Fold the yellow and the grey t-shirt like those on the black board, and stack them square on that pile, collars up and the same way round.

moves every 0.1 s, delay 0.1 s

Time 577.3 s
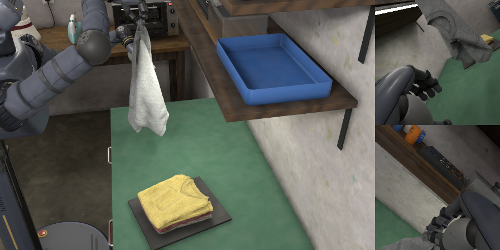C534 R451620592529595510591469529000t515537625i521549625m507549626r487547622l472549609e428608504 L435704663527587458454550573047t515485624i521422625m504423625r487422622l473420609e346699673

hold
hold
hold
hold
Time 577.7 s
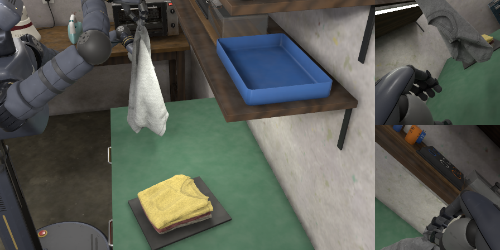C534 R451620592529595510591469529000t515537625i521549625m507549626r487547622l472549609e428608504 L435704663527587458454550573047t515485624i521422625m504423625r487422622l473420609e346699673

hold
hold
hold
L499500500499500501500i500499500m500499500r500499500l500499500
R499499499500498500500 L500500500499499502500t500505500i500495500m500494500r500495500l500496500
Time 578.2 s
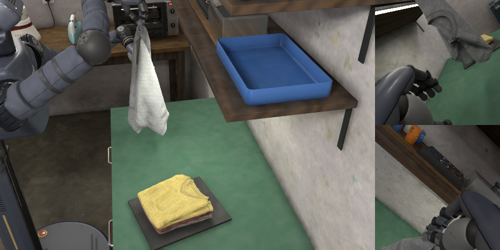C534 R451620592529595510591469529000t515537625i521549625m507549626r487547622l472549609e428608504 L435704663527587458454550573047t515485624i521422625m504423625r487422622l473420609e346699673

R499499498500496500500 L501501500499499504500r500495500
R500500498500494500500 L501501499499498506500l500496500
R501500497500492500500 L501501499498497508500
R500500497500490500500 L501502498497497509500
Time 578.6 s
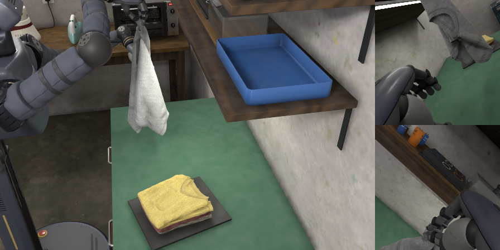C534 R451620591529595511589469534000t515537625i521549625m507549626r487547622l472549609e429609502 L435704663523587457449548571057t515489624i521418625m504417625r487417622l472416609e347698673

R500500497500490500500 L501502498497497509500
R500500498500490500500 L501502499497497508500
R500499498500491500500 L501502499497497508500
R500499498500491500500 L501502499496496509500
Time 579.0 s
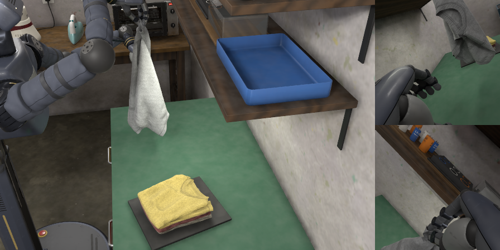C534 R451620591527595515583469547000t515537625i521549625m507549626r487547622l472549609e431613498 L436705662513588454440544567057t515489624i521417625m504417625r487417622l472414609e348697674

R499500498500490500500 L501502498496496509500
R499500498500490500500 L501502498496496508500
R500500497500490500500 L502502498496496508500
R501499497500490500500 L502502498495496508500
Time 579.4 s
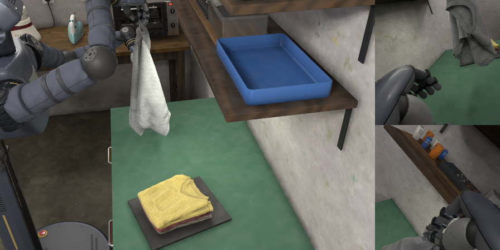C534 R451620590525595519575469558000t515537625i521549625m507549626r487547622l472549609e433616494 L436706661504586449431539560057t515489624i521417625m504417625r487417622l472414609e350696674

R500500498500490501500 L501502498495496508500
R500500498500490500500 L501503498495496508500
R500500497500490500500 L501503498494496508500
R500499497500490500500 L501503498494496508500
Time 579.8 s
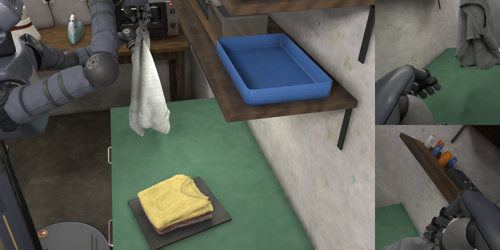C534 R451620589521595522565469569000t515537625i521549625m507549626r487547622l472549609e435620491 L436707660497582442423535553057t515489624i521417625m504417625r487417622l472414609e351696674

R500499498500490500500 L501502498494496508500
R500500498500490500500 L501502498494495507500
R500500497500490500500 L501503498494495507500
R500500498500490500500e502507495 L500503498493495507500
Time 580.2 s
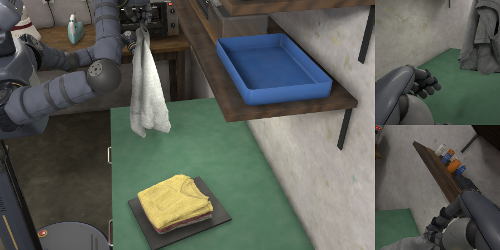C534 R451620588518595525554469578000t515537625i521549625m507549626r487547622l472549609e436624488 L437708659492575434415530544057t515489624i521417625m504417625r487417622l472414609e351697673

R500500498500490501500 L500503498493495507500
R500499497500489501500 L500503497493495507500
R500500497501489500500 L501503497492495507500
R500500498500490500500 L501503497492495507500
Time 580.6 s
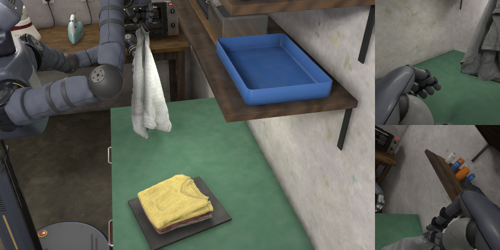C534 R451620587513595528541470586000t514537625i521549625m507549626r487547622l472549609e437627487 L437709658490566426409525535057t515489624i521417625m504417625r487417622l472414609e350699672

R501500498500490500500 L501502497492495506500
R500500498500489500500 L501502497492495506500
R500499498500489500500 L502503497492495506500
R500500498500489500500 L502504497491494506500
